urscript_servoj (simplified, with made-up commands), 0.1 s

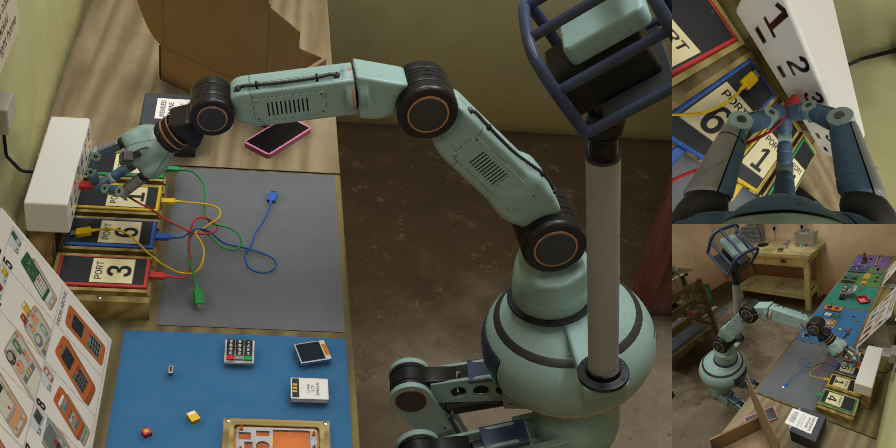R joints -2 26 61 -4 31 64, 787 22 129, 74 0 -67, 33 -87 37, 3, tips 0 -6 146, 11 6 140, -8 6 147. Torso joints 20. Base. Camera 556 1529 1227, -9 -79 -61, -99 5 9
servoj([-0.0393, 0.4487, 1.0620, -0.0615, 0.5490, 1.1218])
rq_move(250)
set_thumb([0.000, -0.006, 0.146])
set_index([0.011, 0.006, 0.140])
set_middle([-0.008, 0.006, 0.147])
set_torso([0.020])
set_base([0.000, 0.000, 0.0000])

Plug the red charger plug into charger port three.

servoj([-0.0388, 0.4468, 1.0652, -0.0597, 0.5390, 1.1199])
rq_move(243)
set_thumb([0.000, -0.013, 0.145])
set_index([0.015, 0.009, 0.145])
set_middle([-0.010, 0.006, 0.145])
set_base([0.000, 0.000, -0.0001])
